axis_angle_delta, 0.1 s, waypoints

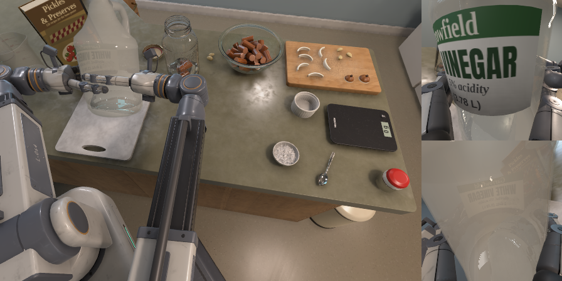R 316 496 226, -56 82 -12, 68 37 -64, 126, tips 0 -74 145, 12 78 142, -12 95 134. L 308 510 218, 91 -39 -12, -32 -86 39, 126, tips 0 86 139, 12 -66 148, -12 -63 149. Camera 277 -5 667, 28 37 -88, 81 -59 1

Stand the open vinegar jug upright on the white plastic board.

right position: -3.3 3.3 -4.0; rotation: 0.69 -0.66 0.29 15.8; thumb: 0.0 2.9 0.8; index: 0.0 -3.3 0.9; middle: -0.1 -0.7 0.6
left position: -2.4 1.7 -3.9; rotation: 0.85 -0.50 0.15 16.2; gripper: 11.9; thumb: 0.0 -1.2 0.6; index: 0.0 2.9 0.4; middle: 0.0 3.0 0.3
